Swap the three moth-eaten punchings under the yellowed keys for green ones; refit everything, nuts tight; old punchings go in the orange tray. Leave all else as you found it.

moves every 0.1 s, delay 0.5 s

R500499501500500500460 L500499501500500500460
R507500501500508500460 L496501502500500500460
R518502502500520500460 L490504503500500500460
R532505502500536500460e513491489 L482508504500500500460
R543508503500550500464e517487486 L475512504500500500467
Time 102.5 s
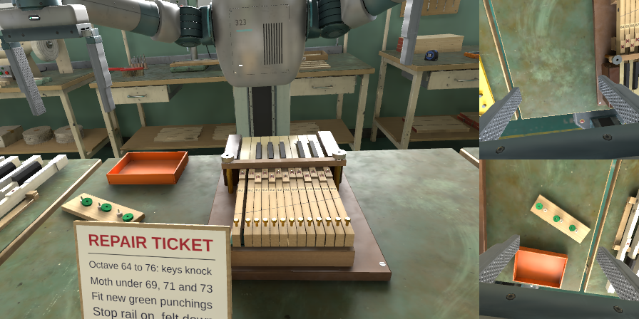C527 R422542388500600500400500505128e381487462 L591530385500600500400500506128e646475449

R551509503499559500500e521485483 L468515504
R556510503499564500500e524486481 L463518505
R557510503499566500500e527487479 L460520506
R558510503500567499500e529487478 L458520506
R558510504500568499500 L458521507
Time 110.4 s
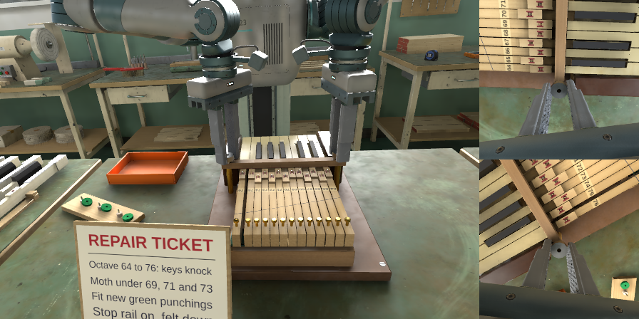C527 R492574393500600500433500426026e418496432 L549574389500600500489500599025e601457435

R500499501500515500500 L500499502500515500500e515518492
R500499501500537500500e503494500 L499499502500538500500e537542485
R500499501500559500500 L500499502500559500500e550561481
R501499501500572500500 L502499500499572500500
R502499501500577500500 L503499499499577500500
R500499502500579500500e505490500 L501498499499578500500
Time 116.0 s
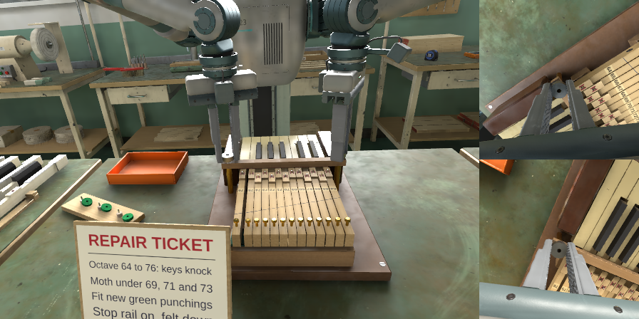C527 R492574393500600500591500541024e422482434 L549574389500600500470500405024e622490428

R500499501500420500500 L500499501499420500500e492487501
R500499501500420500500 L500499501499420500500
R500499501500420500500e499513497 L500499501499419500500
R500499502500420500500 L500499501499419500500
R500499502500420500500 L500499501499420500500e490484502
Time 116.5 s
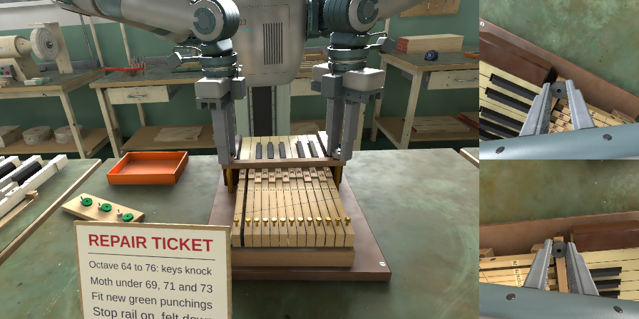C527 R492574393500600500510500600024e419488433 L549574389500600500568500427024e621485429

R500499502500420500500 L500499501499420500500
R500499502500419500500 L500499501499420500500
R500499502500419500500e501511497 L500499501500420500500e487482503
R500499502500420500500 L500499501500420500500
R500499502500424500500 L500499501500424500500
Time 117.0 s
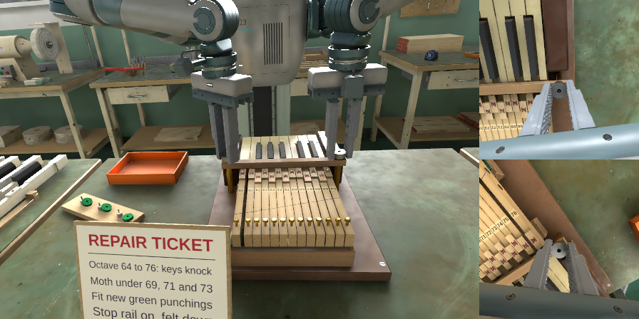C527 R492574392500600500418500558024e418493433 L549574389500600500597500523024e619479430

R500499502500443500500 L500499501500443500500
L500499501500466500500
hold
hold
hold
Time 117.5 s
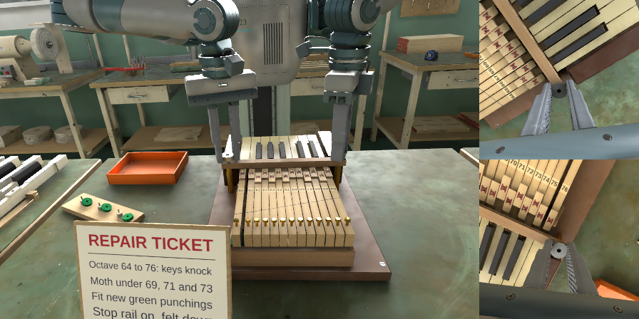C527 R492574392500600500410500457024e417497432 L549574389500600500528500596024e615472431

hold
R499499502500500500511 L500499501500500500511
hold
hold
hold
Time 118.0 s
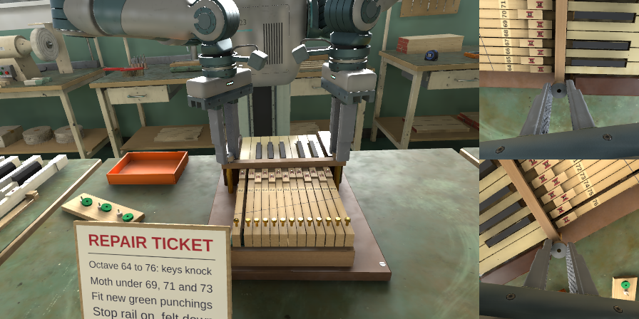C527 R492574393500600500433500426024e417498432 L549574389500600500489500599024e613470432

R500499501500504500500 L500499501500503500500
R500499501500523500500 L500499501500523500500
R500499501500546500500e502495500 L500499501499546500500
R500499501500565500500 L500499501499565500500
R500499501500575500500 L500499501500575500500
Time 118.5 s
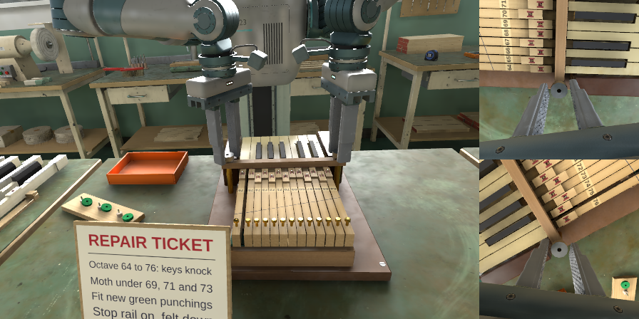C527 R492574393500600500433501426035e417498432 L549574389500600500489500599035e613470432

R501499501500578500500e504491500 L500499501500578500500
R500499501500580500500 L500500501500579499500e505519494
R500499501500580500500 L500499501500580500500
R500499501500580500500 L500499502500580500500
R500499501500580500500e505490500 L500499501500580500500
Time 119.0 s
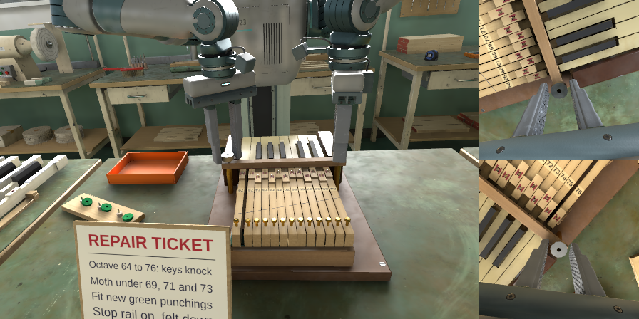C527 R492574393500600500404501472035e417496432 L549574389500600500543500590035e616474431

R500499501500580500500 L500499501500580500500
R500499501500580500500 L500500501499580500500e503515496
R500499502500580500500 L500499501500580500500
R500499501500580500500e507486501 L500499501500580500500
R500499501500580500500 L500499501500580500500
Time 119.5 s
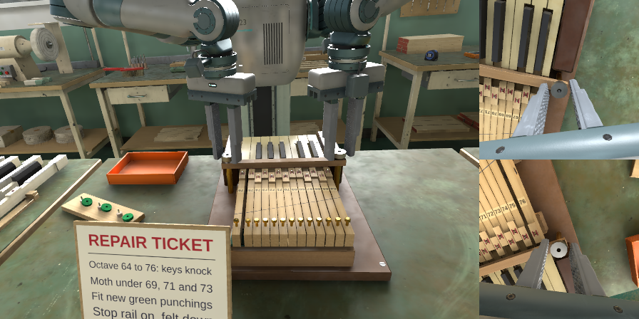C527 R492574393500600500428500569035e418492433 L549574389500600500600500508035e620481430

R499499501500580500500 L500499501500580500500e502514497
R500499501500580500500 L500499501500580500500
R500499501500580500500 L500499501500580500500
R500499501500580500500e509485501 L499499501500580500500e501512497
R500499501500580500500 L500499501500580499500
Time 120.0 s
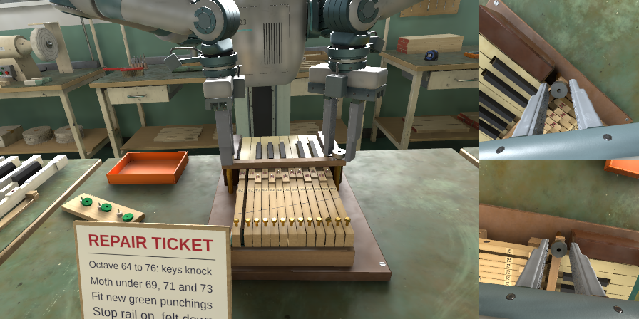C527 R492574393500600500525500597035e420487433 L549574389500600500556500417035e622486429

R500499501500580500500 L500499501499580500500
R499499501500580501500 L500500501500580500500
R499499501500580501500e513482502 L500499501500580500500e501511498
R500499501500580501500 L499499501500580499500
R500499501500580500500 L499499501500580499500
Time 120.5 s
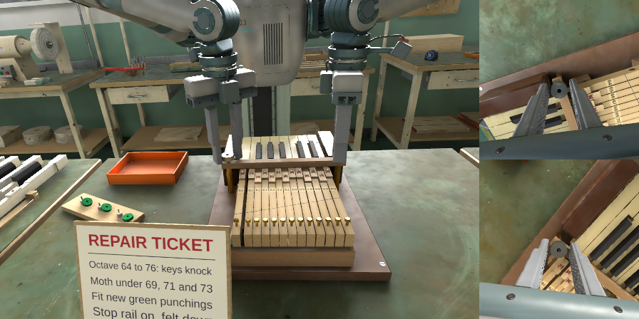C527 R492574393500600501597500526035e422481434 L549574389500600500456500410035e623491428

R500498501499580500500 L500499501500580499500e499508498
R500499501499580500500 L500499501500580500500
R500499501500580500500e520478504 L500499501500580500500
R499499501500564500500 L500499502500564500500
R500499501500541500500
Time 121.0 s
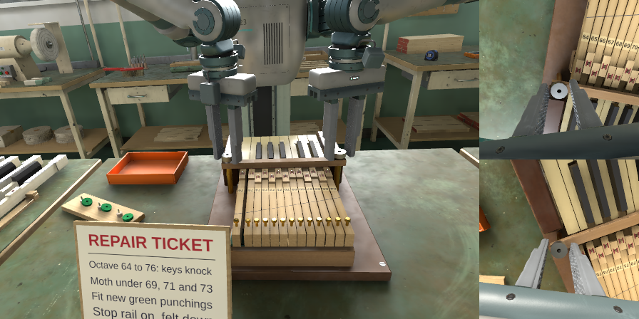C527 R492574393500600501570500429035e426474436 L549574389500600500400500494035e624495428

L499499501500519500500
hold
R499499501
hold
R499499501500500500465 L500499501499500500465
